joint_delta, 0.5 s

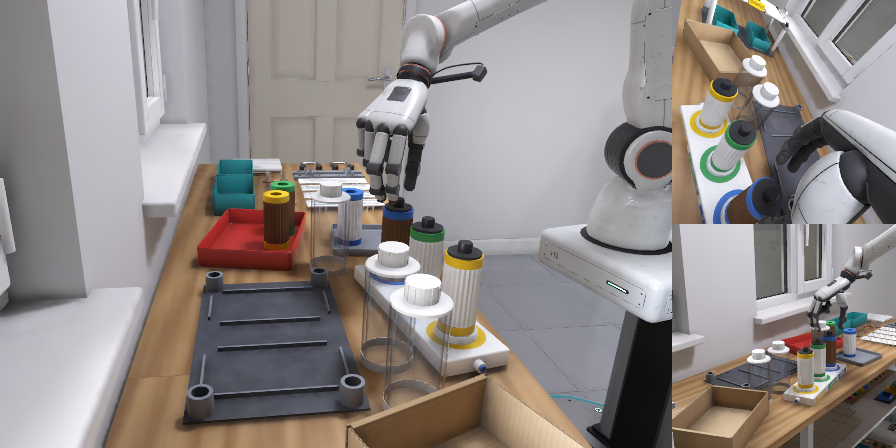R joints 30 2 117 26 64 -107, 528 -113 211, 0 1 -100, 80 60 0, 73, tips 21 19 177, 33 114 178, 9 114 178, -14 57 94, -30 55 84. Torso joints 468. Base. Camera 1004 759 484, -35 -87 -33, -93 37 3

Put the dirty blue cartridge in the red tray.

R498515519522467484501t500500500i500500500r500500500l500500500 B500500500
